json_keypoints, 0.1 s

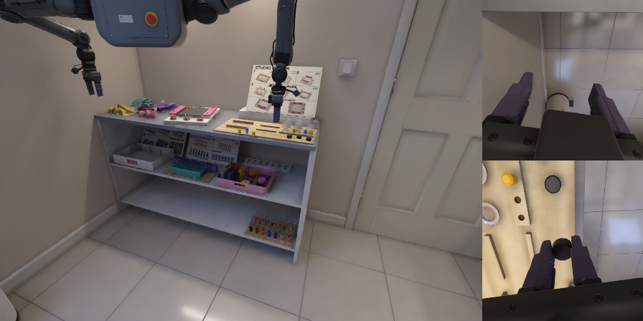R 22 -576 924, 0 -1 -100, -97 25 0, 25. L 301 450 991, 0 0 -100, -53 -85 0, 76. Base. Camera -1108 -375 1239, 90 -2 -44, -2 -100 1
{"right": {"points": [22.4, -575.3, 1043.8, 43.6, -581.7, 923.8, 0.4, -570.8, 923.8]}, "left": {"points": [300.7, 449.9, 1111.4, 275.2, 409.2, 991.3, 326.5, 490.8, 991.5]}, "base": [0.0, 0.0, 0.000]}

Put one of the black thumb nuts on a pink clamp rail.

{"right": {"points": [60.9, -546.7, 1046.2, 70.8, -547.3, 926.2, 50.8, -544.7, 926.3]}, "left": {"points": [300.7, 450.0, 1111.5, 275.2, 409.3, 991.4, 326.6, 490.9, 991.6]}, "base": [-0.1, -0.2, 0.000]}
